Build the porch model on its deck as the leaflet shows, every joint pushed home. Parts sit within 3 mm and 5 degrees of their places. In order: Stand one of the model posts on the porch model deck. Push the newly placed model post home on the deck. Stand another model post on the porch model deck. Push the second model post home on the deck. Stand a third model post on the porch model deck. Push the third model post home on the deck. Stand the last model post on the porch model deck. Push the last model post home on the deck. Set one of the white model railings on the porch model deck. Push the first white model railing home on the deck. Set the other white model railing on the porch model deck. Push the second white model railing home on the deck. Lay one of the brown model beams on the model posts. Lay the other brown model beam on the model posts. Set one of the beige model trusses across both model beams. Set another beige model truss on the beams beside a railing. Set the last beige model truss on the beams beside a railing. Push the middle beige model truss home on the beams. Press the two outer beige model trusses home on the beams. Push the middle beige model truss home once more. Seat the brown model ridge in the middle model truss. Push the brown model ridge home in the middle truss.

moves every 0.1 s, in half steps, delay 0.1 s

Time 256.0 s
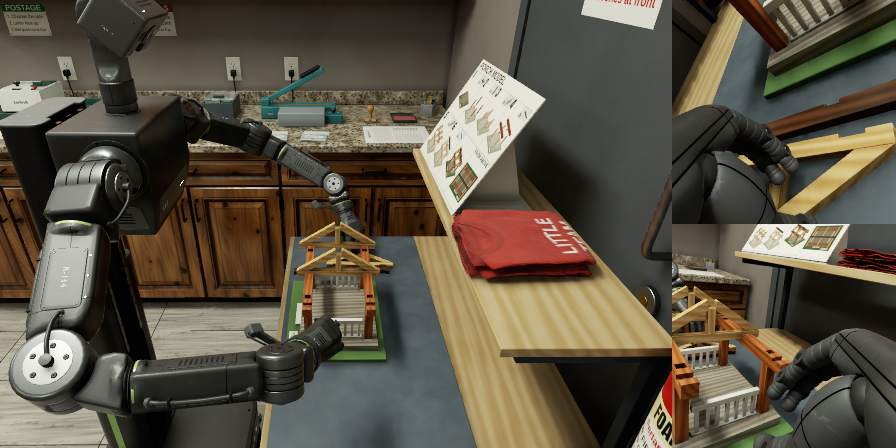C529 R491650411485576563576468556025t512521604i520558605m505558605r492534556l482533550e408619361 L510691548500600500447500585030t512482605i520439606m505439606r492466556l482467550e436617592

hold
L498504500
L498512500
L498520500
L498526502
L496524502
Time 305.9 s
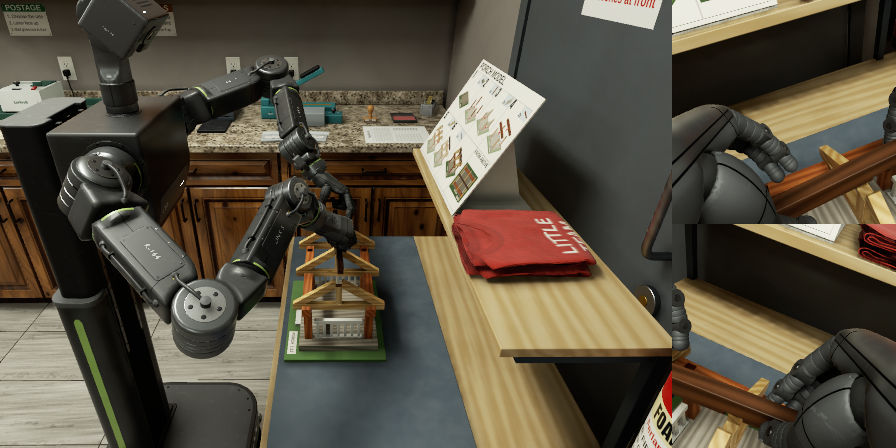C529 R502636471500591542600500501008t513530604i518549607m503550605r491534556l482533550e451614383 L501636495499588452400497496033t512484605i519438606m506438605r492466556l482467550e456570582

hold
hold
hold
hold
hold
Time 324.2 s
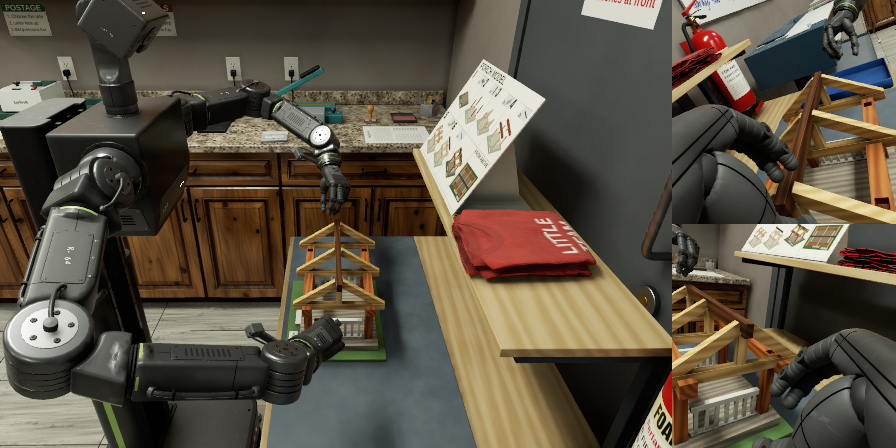C529 R491650412485576563576468556030t512518604i519561605m505560605r492534556l482533551e413602356 L495640521485589458447528580033t513483604i520437605m505438605r492466555l482467550e431591603

L479534612476466518500
L482536600476468518500
L484538586478472516500
L488534562484478512500
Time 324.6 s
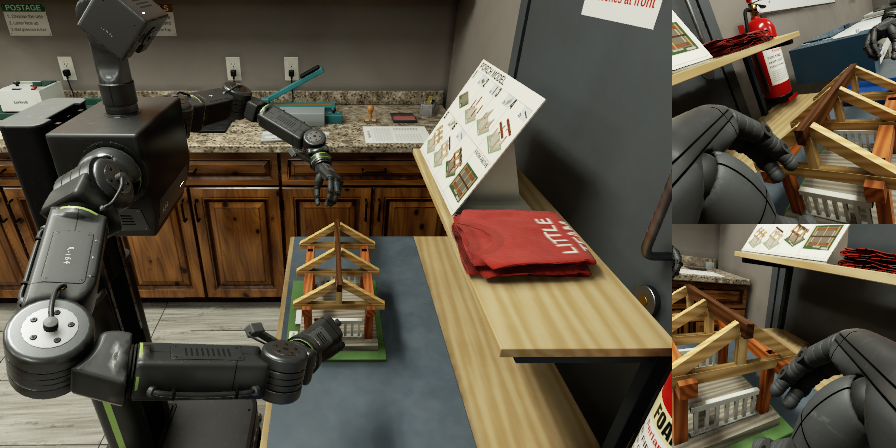C529 R491650412485576563576468556030t512518604i519561605m505560605r492534556l482533551e413602356 L491645540486580442429532563033t513483604i520437605m505438605r492466555l482467550e418593608

L492528540490486508500
L494518520
hold
hold
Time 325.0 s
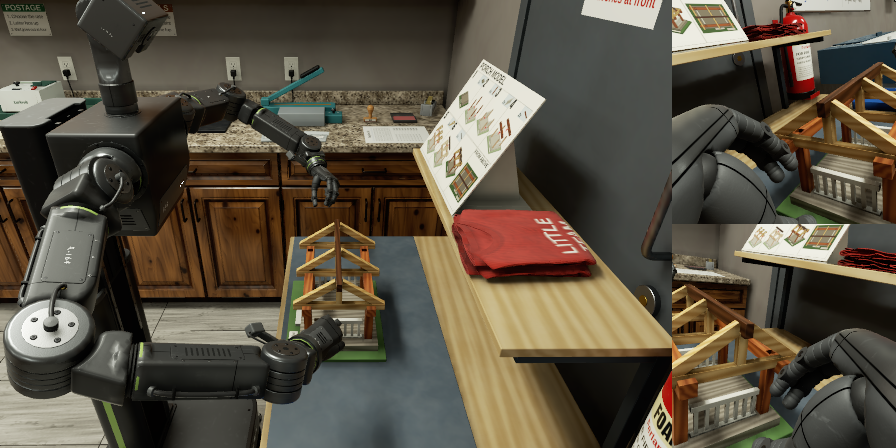C529 R491650412485576563576468556030t512518604i519561605m505560605r492534556l482533551e413602356 L490650546487576436423533555033t513483604i520437605m505438605r492466555l482467550e416594608

L498500500
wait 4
L498498496
hold
hold
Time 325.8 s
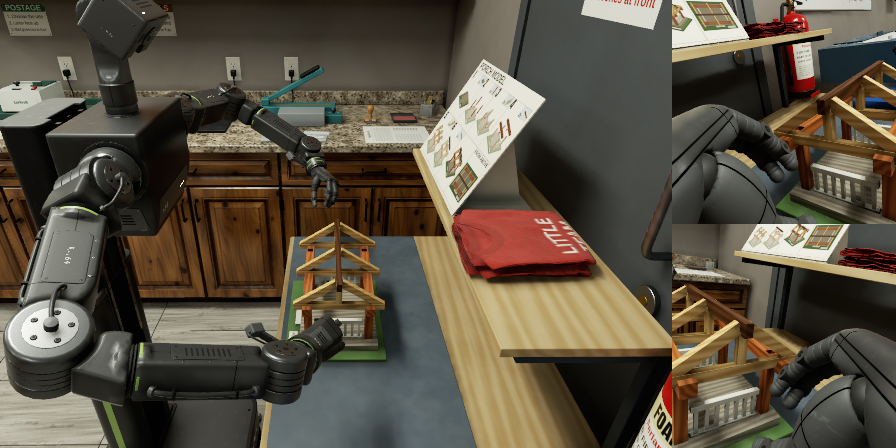C529 R491650412485576563576468556030t512518604i519561605m505560605r492534556l482533551e413602356 L490650546487576436423532555033t513483604i520437605m505438605r492466555l482467550e416594608

hold
L498500500
hold
hold
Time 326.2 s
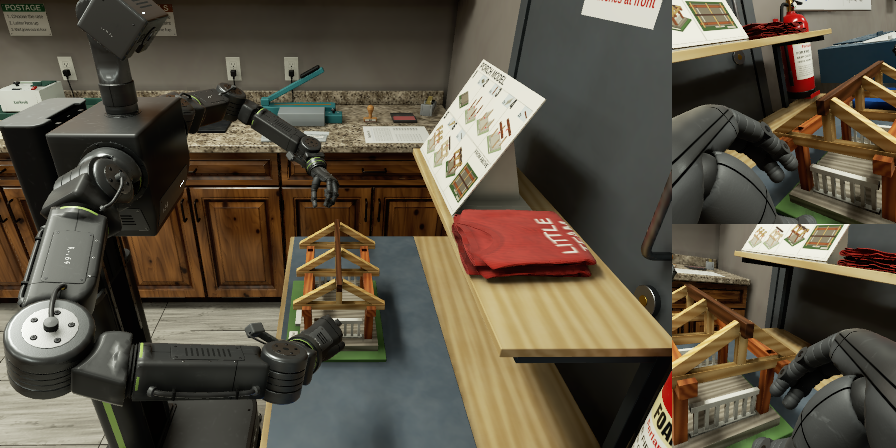C529 R491650412485576563576468556030t512518604i519561605m505560605r492534556l482533551e413602356 L490650546487576436423532555033t513483604i520437605m505438605r492466555l482467550e416594608

hold
hold
hold
hold
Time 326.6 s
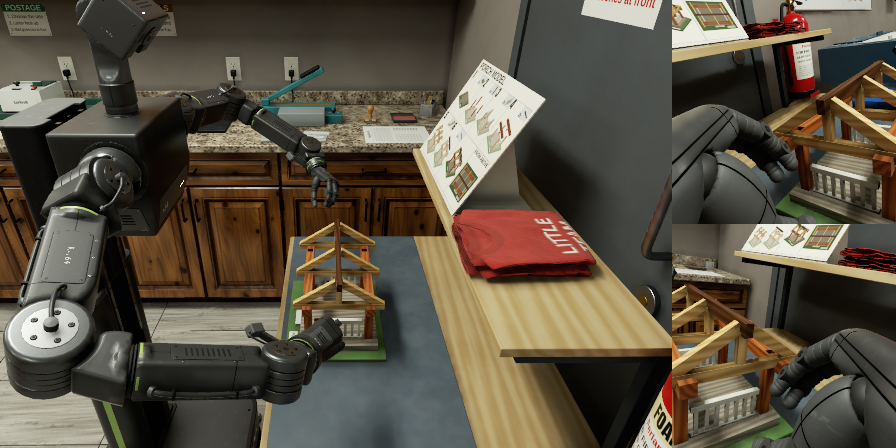C529 R491650412485576563576468556030t512518604i519561605m505560605r492534556l482533551e413602356 L490650546487576436423532555033t513483604i520437605m505438605r492466555l482467550e416594608

done
